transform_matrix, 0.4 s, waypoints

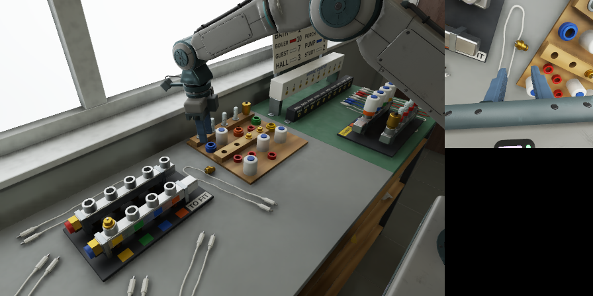R 690 63 146, -10 -6 -99, 52 -86 0, 36. Base. Camera 189 502 571, 57 -58 -58, -71 -70 0
matrix: 0.851 0.516 -0.098 0.690 0.512 -0.856 -0.063 0.063 -0.116 0.003 -0.993 0.146; gripper: 0.036
base: 0.000 0.000 0.000

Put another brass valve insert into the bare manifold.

matrix: 0.433 0.893 -0.121 0.690 0.855 -0.450 -0.258 0.070 -0.285 0.009 -0.959 0.111
